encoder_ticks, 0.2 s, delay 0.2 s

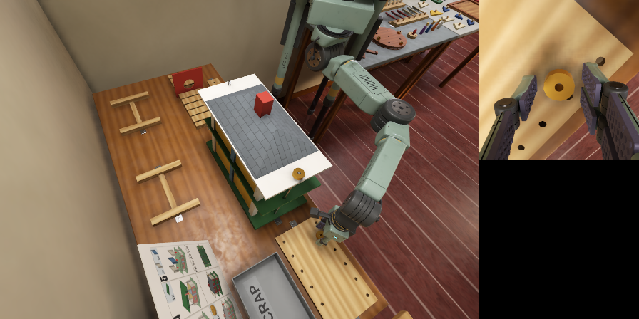R joints -45 90 91 69 90 89 76, 849 113 18, 0 0 -100, -98 18 0, 44. Torso joints 610. Base. Camera 1119 -164 771, -54 -7 -84, -23 97 7
1537,3070,3079,2837,3073,3064,2916,44,610,0,0,2048

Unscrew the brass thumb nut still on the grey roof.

1539,3116,3049,2831,3041,3108,3039,44,610,0,0,2048
